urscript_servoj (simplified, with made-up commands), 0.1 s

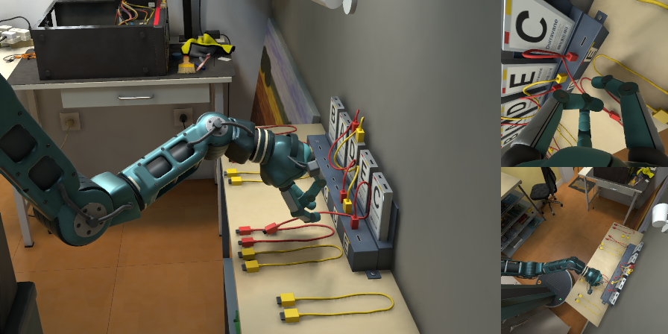R joints 51 20 83 -53 -47 -124, 341 -508 86, 3 -56 -83, 1 83 -56, 27, tips 0 22 125, 19 11 152, -19 11 152. Torso joints 670. Base. Camera -597 -290 688, 87 -9 -48, -10 -99 0
servoj([0.8983, 0.3407, 1.4534, -0.9253, -0.8226, -2.1705])
rq_move(208)
set_thumb([0.000, 0.022, 0.125])
set_index([0.019, 0.011, 0.152])
set_middle([-0.019, 0.011, 0.152])
set_torso([0.670])
set_base([0.000, 0.000, 0.0000])

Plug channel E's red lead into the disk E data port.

servoj([0.9022, 0.3929, 1.4878, -0.6820, -0.9863, -2.3643])
set_thumb([0.000, 0.022, 0.124])
set_middle([-0.019, 0.010, 0.152])
set_base([0.000, 0.000, -0.0002])
